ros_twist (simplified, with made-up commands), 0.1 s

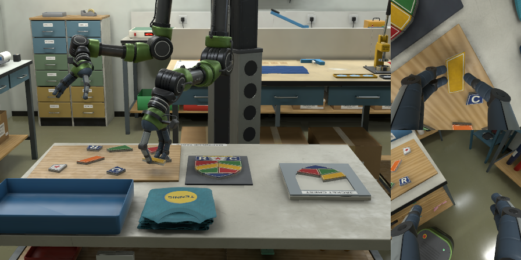R 543 -150 998, 54 36 -76, 52 -85 -2, 126, tips 0 -75 146, 12 74 147, -12 74 147. L 472 468 910, 5 4 -100, 92 38 6, 30, tips 0 23 145, 12 -25 147, -12 -23 146. Base. Camera 1111 1886 1435, -46 -84 -27, -87 48 0

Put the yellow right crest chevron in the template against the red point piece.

right_twist: {linear: {x: 0.000, y: 0.000, z: 0.000}, angular: {x: 0.00, y: 0.00, z: 0.00}}
right_gripper: {position: 0.126}
right_thumb: {thumb_x: 0.000, thumb_y: 0.000, thumb_z: 0.000}
right_index: {index_x: 0.000, index_y: 0.000, index_z: 0.000}
right_middle: {middle_x: 0.000, middle_y: 0.000, middle_z: 0.000}
left_twist: {linear: {x: -0.179, y: 0.172, z: 0.107}, angular: {x: 0.35, y: -0.29, z: 0.01}}
left_gripper: {position: 0.015}
left_thumb: {thumb_x: 0.000, thumb_y: 0.000, thumb_z: 0.000}
left_index: {index_x: 0.000, index_y: 0.000, index_z: 0.000}
left_middle: {middle_x: 0.000, middle_y: 0.000, middle_z: 0.000}
cmd_vel: {linear: {x: 0.000, y: 0.000}, angular: {z: 0.00}}
